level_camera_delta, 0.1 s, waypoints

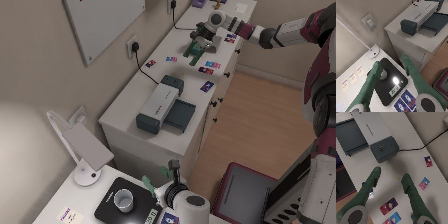R 106 726 893, -50 84 -21, -38 1 92, 53. L -34 705 302, -47 58 67, 85 9 52, 49. Camera 876, 0 78 62, 100 0 0

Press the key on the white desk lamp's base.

R501500501500500501451 L453535521496479491451
